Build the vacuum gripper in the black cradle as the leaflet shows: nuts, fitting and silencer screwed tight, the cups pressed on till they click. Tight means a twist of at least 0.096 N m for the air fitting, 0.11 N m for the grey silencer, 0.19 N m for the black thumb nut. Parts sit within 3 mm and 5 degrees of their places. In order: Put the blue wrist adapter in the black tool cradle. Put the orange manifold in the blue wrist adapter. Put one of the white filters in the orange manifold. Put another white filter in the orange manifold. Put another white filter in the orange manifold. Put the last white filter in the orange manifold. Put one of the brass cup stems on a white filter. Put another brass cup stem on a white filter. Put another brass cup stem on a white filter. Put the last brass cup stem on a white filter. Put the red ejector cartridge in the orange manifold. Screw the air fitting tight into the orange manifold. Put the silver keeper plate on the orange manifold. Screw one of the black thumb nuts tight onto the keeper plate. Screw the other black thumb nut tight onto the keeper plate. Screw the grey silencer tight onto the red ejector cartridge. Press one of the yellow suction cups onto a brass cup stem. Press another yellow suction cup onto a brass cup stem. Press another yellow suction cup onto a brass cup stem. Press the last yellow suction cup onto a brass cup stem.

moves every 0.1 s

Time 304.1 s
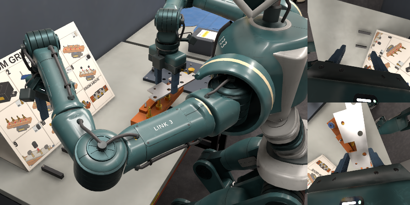C537 R507641458500600500573500431058e523592530 L437635407499600499412500548076e474602347

R510498475500479500500
R506500485500486500500
R503504492500493500500
R502507494
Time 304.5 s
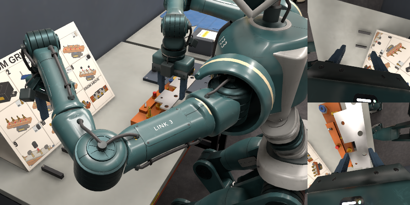C537 R510641450500600500587501450058e520592524 L437635407499600499412500548076e474602347

R501506497
R501502499500500500500
hold
hold
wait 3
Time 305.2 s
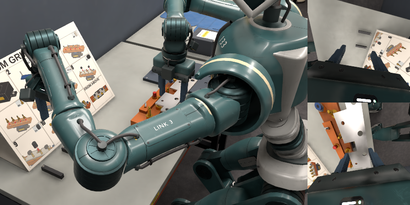C537 R511643449499600500587501450058e520593523 L437635407499600499412500548076e474602347

R495500503
R489501506
R483501510
R479501513
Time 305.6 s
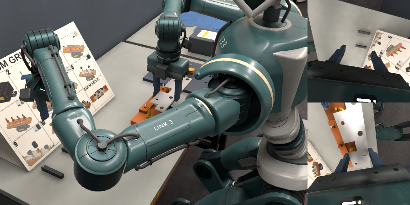C537 R506643452500600500587500450058e520593524 L437635407499600499412500548076e474602347

R478500513
R480501512
R485502508500501500500
R492503505
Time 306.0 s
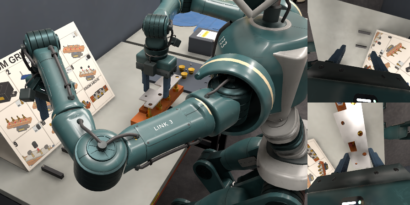C537 R498644456500600500586500450058e521595527 L437635407499600499412500548076e474602347

R497502502
hold
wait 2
R500502500
R500504499
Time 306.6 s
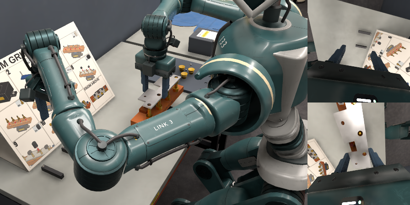C537 R498644457500600500586500450058e521595527 L437635407499600499412500548076e474602347

R500506499
R500506500
R500505500
R500505500
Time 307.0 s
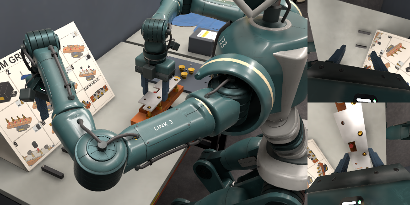C537 R498647457500600500586500450058e521596527 L437635407499600499412500548076e474602347

R500505500
R500506500
R500506500
R500505500
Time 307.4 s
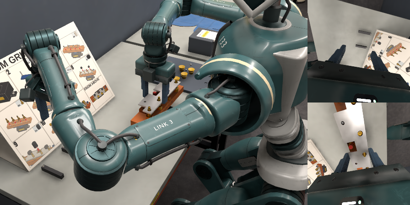C537 R498649457500600500586500450058e521598527 L437635407499600499412500548076e474602347

R500505500
R500506500
R500506500
R500505500
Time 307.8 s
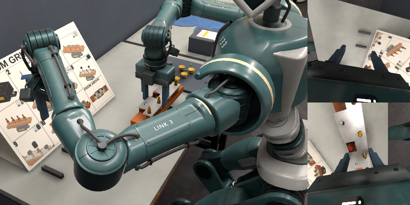C537 R498652457500600500586500450058e521599527 L437635407499600499412500548076e474602347

R500505500
R500500500
hold
hold
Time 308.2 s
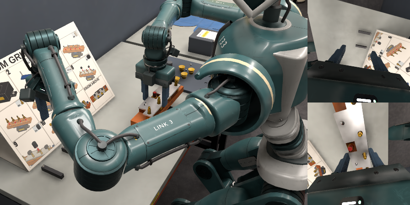C537 R498652457500600500586500450058e521599527 L437635407499600499412500548076e474602347

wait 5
R500501500
hold
R499501499
R500502499
R500502500
R501502501
R501501502
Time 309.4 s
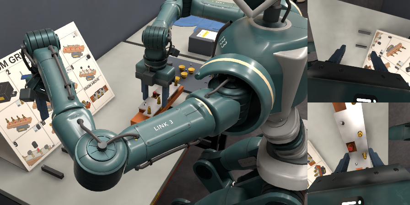C537 R498652457499600500586501450058e521599527 L437635407499600499412500548076e474602347

hold
R500502500
R499502499
R498501500
hold
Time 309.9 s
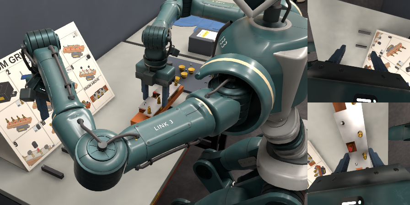C537 R498652457500600500587500450058e521599528 L437635407499600499412500548076e474602347

R500502499
hold
R501501499
hold
R500501499
hold
R500501500
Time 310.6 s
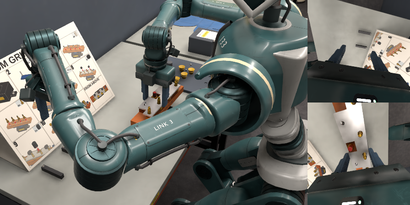C537 R498652457499600500586500450058e521599528 L437635407499600499412500548076e474602347

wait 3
R500502500
hold
R499501500
R498501499
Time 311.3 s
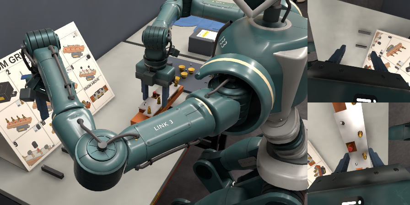C537 R498652457500600500586500450058e521599528 L437635407499600499412500548076e474602347

R499502500
R501502500
R502501501
hold
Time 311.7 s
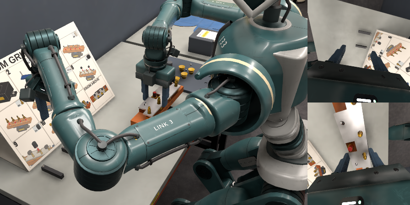C537 R498652457499600500586501450058e521599528 L437635407499600499412500548076e474602347

R501501500
R499501499
R499501500
R499501501
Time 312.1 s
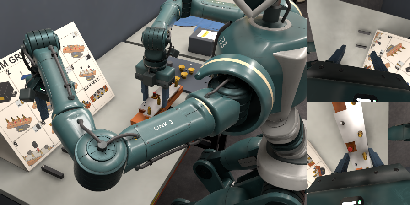C537 R498653457500600500587500450058e521599528 L437635407499600499412500548076e474602347

R500501501500500500500
R500502499
R500502498
hold
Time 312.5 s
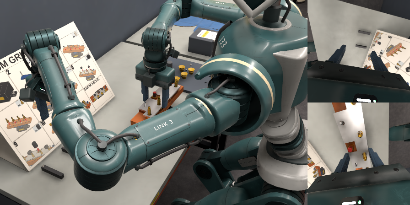C537 R498653457500600501587500450058e521599527 L437635407499600499412500548076e474602347

hold
R500501500
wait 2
R500501500499500500519
hold
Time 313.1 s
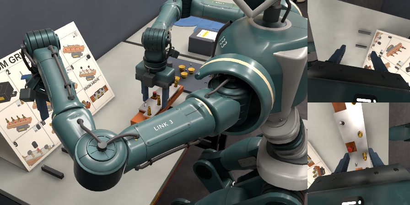C537 R498653457500600500587500450062e521599527 L437635407499600499412500548076e474602347

hold
hold
hold
hold
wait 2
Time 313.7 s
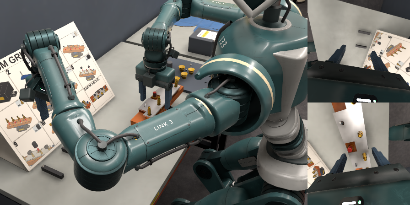C537 R498654457500600500587500450077e521600528 L437635407499600499412500548076e474602347

R500492501
R500484504500499500500
R502477516500494500500
R505476528500488500500
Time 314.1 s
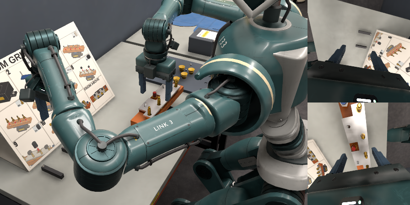C537 R499647461500600500589500455077e522597530 L437635407499600499412500548076e474602347

R506480532500486500500
R505486532501486500500
R505491537501481500500
R507493544500474500500
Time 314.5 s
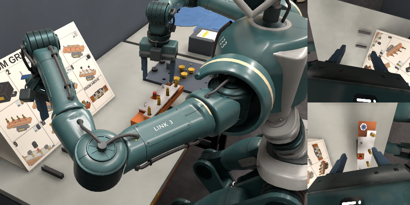C537 R501641476499600500598501479077e530595541 L437635407499600499412500548076e474602347

R509493550500472499500
R509492553500472499500
R509492555501472500500
R509492555501472500500
